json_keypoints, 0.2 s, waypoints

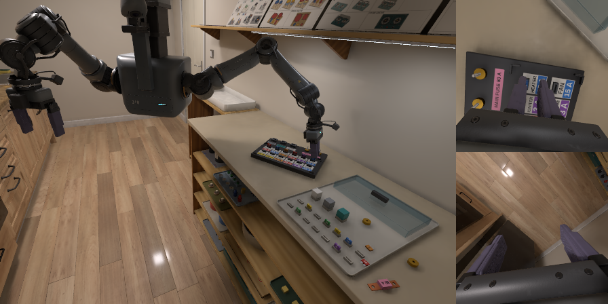R 565 -113 279, 0 0 -100, 0 100 0, 94. L 124 806 70, 12 21 -97, 89 -45 1, 22. Base. Camera 1123 502 572, -88 -9 -47, -13 99 5
{"right": {"points": [565.3, -113.2, 398.9, 565.1, -170.1, 278.9, 565.2, -56.1, 278.9]}, "left": {"points": [110.6, 780.5, 186.3, 143.3, 796.5, 70.0, 105.5, 815.6, 69.7]}, "base": [0.0, 0.0, 0.000]}

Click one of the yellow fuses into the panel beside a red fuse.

{"right": {"points": [565.6, -113.2, 399.4, 565.6, -170.1, 279.4, 565.6, -56.1, 279.5]}, "left": {"points": [148.1, 776.5, 198.1, 180.0, 788.1, 81.1, 143.3, 809.1, 80.8]}}
